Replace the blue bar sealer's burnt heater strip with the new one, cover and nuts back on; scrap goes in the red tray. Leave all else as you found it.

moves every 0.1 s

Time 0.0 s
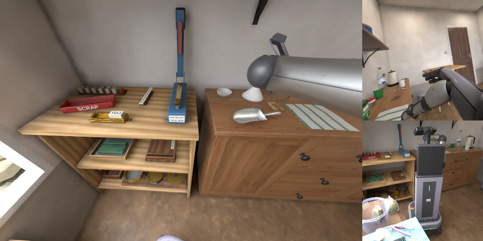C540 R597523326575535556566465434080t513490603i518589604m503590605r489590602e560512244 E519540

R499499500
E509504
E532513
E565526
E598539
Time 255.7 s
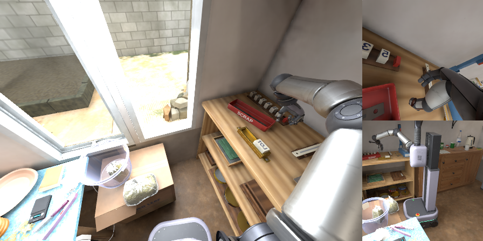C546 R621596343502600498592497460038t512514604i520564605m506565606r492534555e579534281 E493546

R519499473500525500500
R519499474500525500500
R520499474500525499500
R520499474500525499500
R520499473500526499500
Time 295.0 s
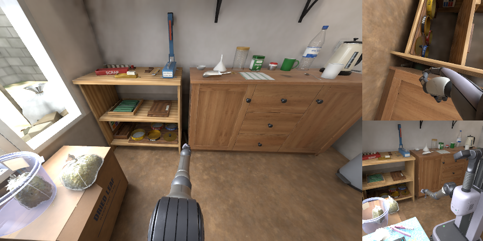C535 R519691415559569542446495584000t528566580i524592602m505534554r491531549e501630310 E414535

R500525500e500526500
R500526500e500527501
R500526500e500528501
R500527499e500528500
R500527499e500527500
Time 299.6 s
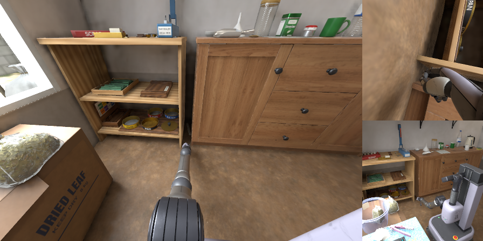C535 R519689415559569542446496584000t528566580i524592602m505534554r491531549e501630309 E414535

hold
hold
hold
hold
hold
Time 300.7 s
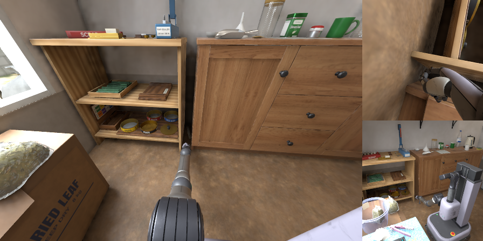C535 R519689415559569542446495584000t528566580i524592602m505534554r491531549e501630310 E414535

B498446500
B498453500
B498465500
B499482500
hold
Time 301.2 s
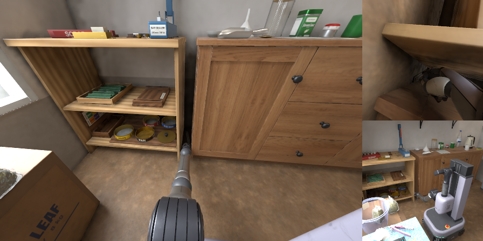C536 R519689414559569542446496584000t528566580i524592602m505534554r491531549e501630309 E414535

hold
hold
hold
hold
hold
B500495500
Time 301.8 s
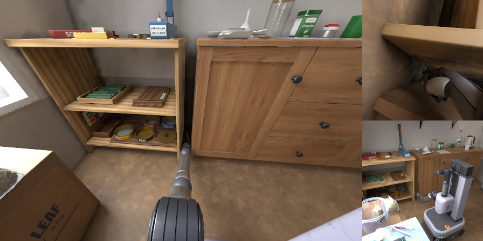C535 R519689415559569542446495584000t528566580i524592602m505534554r491531549e501631309 E414535

B502482499
B503465498
B504453497
B504449497
B504454497
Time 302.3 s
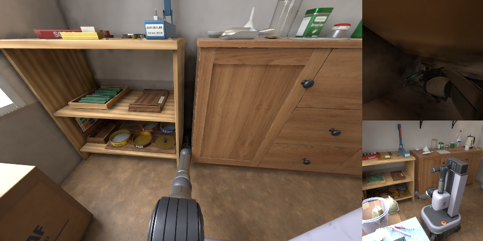C535 R519689415559569542446495584000t528566580i524592602m505534554r491531549e501630309 E414535

B503465498
B502482499
hold
hold
hold
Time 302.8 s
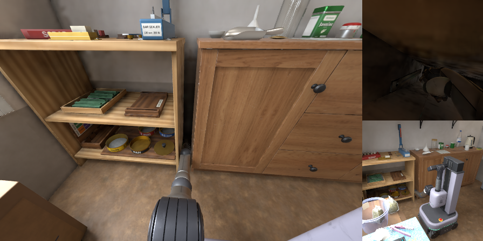C535 R519689415559569542446495584000t528566580i524592602m505534554r491531549e501631309 E414535

hold
hold
hold
B500494500
B500480500
B500464499
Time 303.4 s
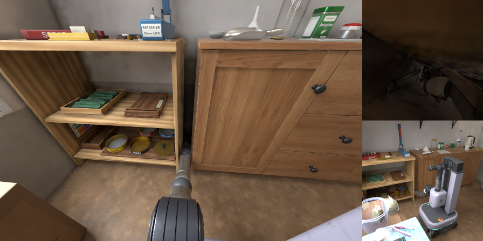C535 R519688416559569542446495584000t528566580i524592602m505534554r491531549e501631310 E414535

B500453499
B500451499
B499457499
B499470500
B500487500
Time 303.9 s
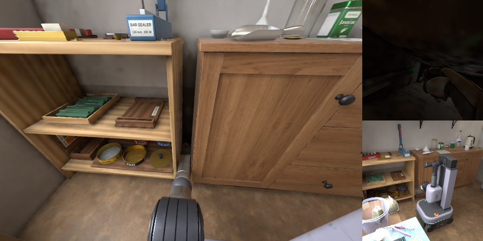C535 R519689415559569542446496584000t528566580i524592602m505534554r491531549e501630309 E414535

hold
hold
hold
hold
hold
hold
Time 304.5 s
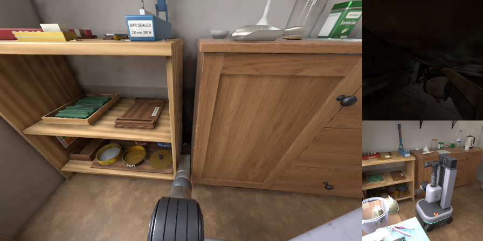C535 R519689415559569542446495584000t528566580i524592602m505534554r491531549e501631309 E414535

R500504500e500505500
R500511500e500512500
R500517500e500518500
R500517500e500518500
hold
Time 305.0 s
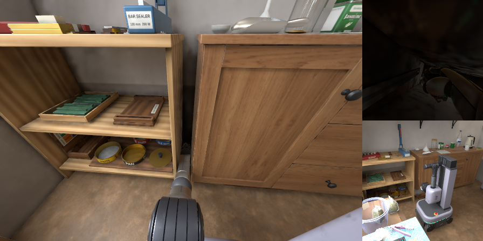C535 R519689415559569542446495584000t528566580i524592602m505534554r491531549e501630309 E414535

hold
hold
hold
R501503501
R501505503
R501507503
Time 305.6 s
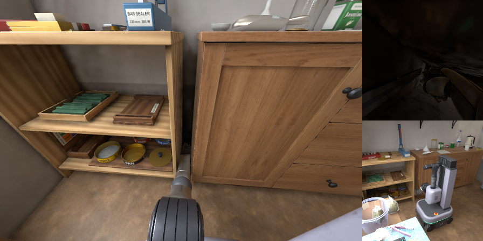C535 R519690415559569542446495584000t528566580i524592602m505534554r491531549e501630310 E414535

R500506503
R500505501
R500504501
hold
hold
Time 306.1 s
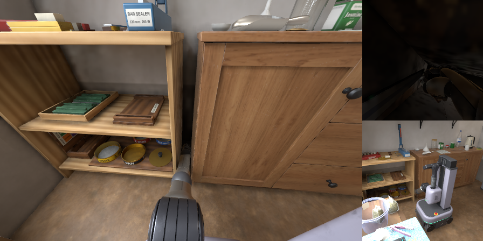C535 R520692417559569542446495584000t528566580i523592602m505534554r491531549e501626314 E414535

R500501499
Ri502500500
hold
Ri503499500
B500505500
B500517500
R500500498i504498501 B500533500
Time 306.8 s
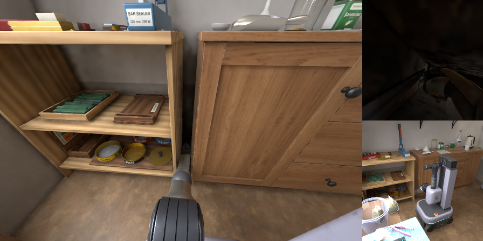C535 R519692416558569542446495584000t528566580i523594601m505534554r491531549e501626314 E414535

Ri504498501 B500544500
B500547501
Ri503496502 B500540501
Ri502496502 B500526500
hold
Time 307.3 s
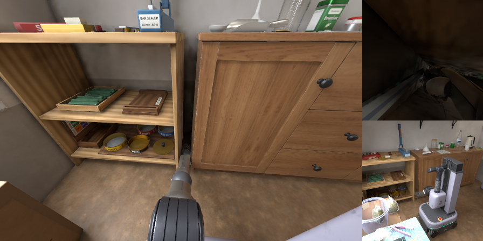C535 R519692417559569542446495584000t528566580i525594602m505534554r491531549e501626315 E414535

hold
Ri501496501
hold
hold
R500499500500500500500
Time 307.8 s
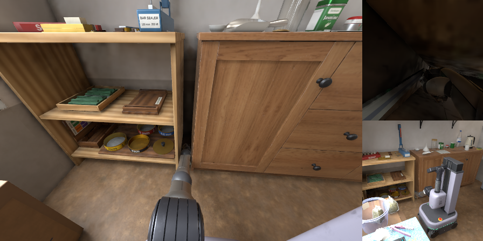C535 R519692417558569543446494584000t528566580i524592602m505534554r491531549e501626314 E414535

B501507500
B502521499
Ri502498500 B504537497
B505549496
Ri502499500 B506554497
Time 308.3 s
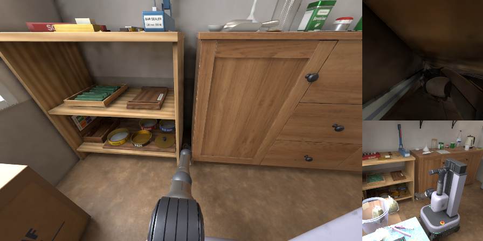C535 R519692417558569543446494584000t528566580i525591602m505534554r491531549e502626317 E414535

Ri502499501 B506552497
Ri501498501 B505544497
Ri501499501 B503531498
Ri500499500 B501514499
hold
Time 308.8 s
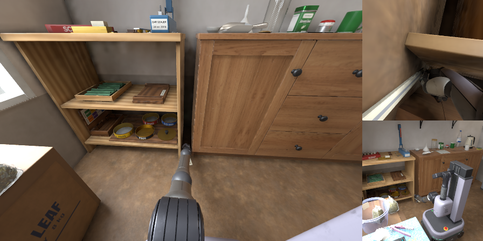C535 R519692417558569543446494584000t528566580i525591602m505534554r491531549e501626314 E414535

hold
hold
Ri501500500
hold
Ri500501500
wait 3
Ri501500500
hold
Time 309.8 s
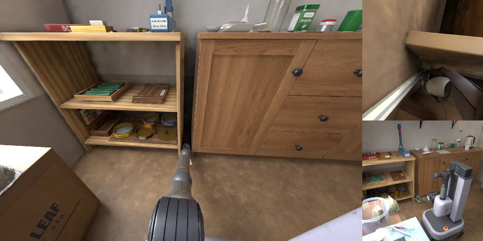C535 R519692417558569543446494584000t528566580i524592602m505534554r491531549e501626314 E414535

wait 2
B500505500
B499516500
Ri502499500 B497531500
B496544501
Ri502498501 B496553501
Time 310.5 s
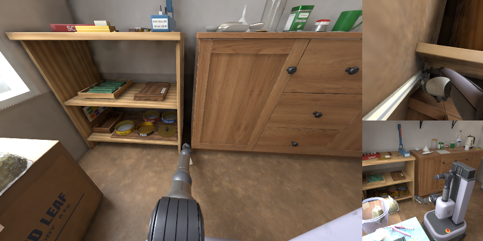C535 R519692417558569543446494584000t528566580i524593601m505534554r491531549e501626314 E414535

B496559501
Ri501498501 B495562501
B495562501
B495557501
B496550500
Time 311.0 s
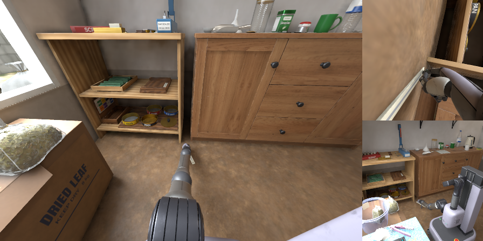C535 R519692417558569543446494584000t528566580i525593602m505534554r491531549e501626314 E414535

B497540500
B498527500
Ri500498500 B499513501
hold
hold
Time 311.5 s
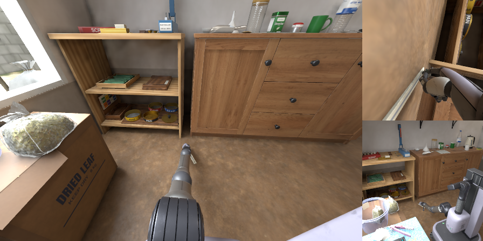C535 R519692417558569543446494584000t528566580i524591602m505534554r491531549e501626314 E414535

R500499500
hold
hold
R500495500i500501500
R500490500
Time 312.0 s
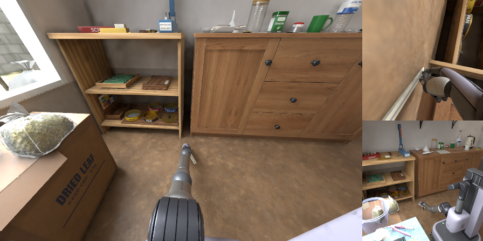C535 R519691417558569543446494584000t528566580i524591602m505534554r491531549e501627314 E414535

R500480499
R500470497
R499458492e502521473
R499450488i500501500e503521471
R498445484e503519472
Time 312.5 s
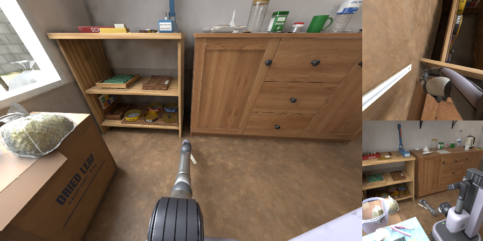C535 R519677414558569543446494584000t528566580i524592602m505534554r491531549e502634305 E414535

R498445483e502515477
R498453485e501510483
R499465489
R500479493
hold
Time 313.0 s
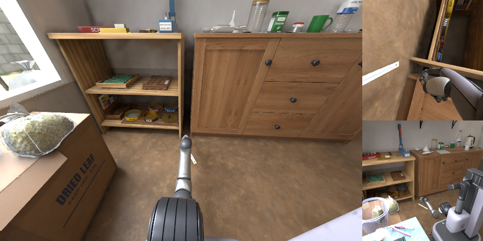C535 R519662409558569543445494584000t528566580i524593602m505534554r491531549e502638299 E414535

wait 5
R500499501
hold
hold
hold
hold
R500499500501500501500
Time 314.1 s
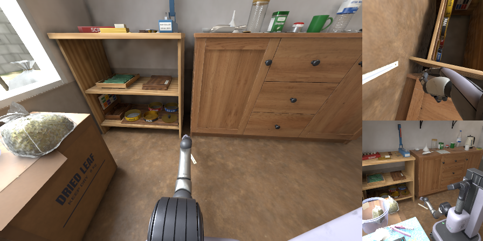C535 R519662409558569543446494584000t528566580i524593602m505534554r491531549e502638299 E414535

R499496502502501501500
R498493504504502502500
R497489507506503504500e487498504
R497485509508505506500e482497505
R498482511510506507500e477496506
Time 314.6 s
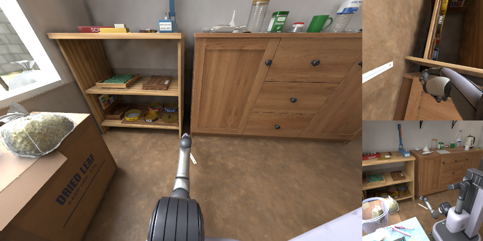C535 R518659411556569545448487585000t528566580i524593602m505534554r491531549e499637299 E414535

R499479512512508508500e473494507
R500477512514510509500e468492508
R502476511515512511500e464489509
R504476509515514512500e461486510
R507479506515516512500e459482511
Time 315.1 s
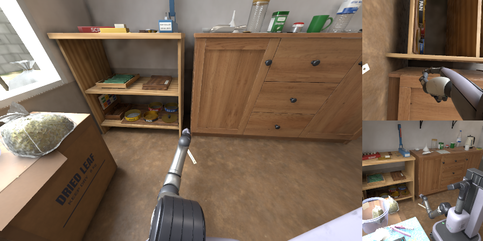C535 R518650416554568550464465586000t528566580i524593602m505534554r491531549e486634303 E414535

R509482503514518513500e457477512
R510488498513520514500e456473512
R510494494512521514500e456468513
R509502489510522514500
R505509485507523514500
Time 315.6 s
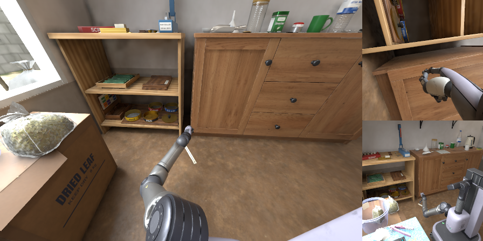C535 R522646416554569548497445583000t528566580i524593602m505534554r491531549e469623308 E414535

R499516480505523515500
R491522476502523515500
R483527473499522516500
R472530471497520516500
R462530469495518516500e481443512
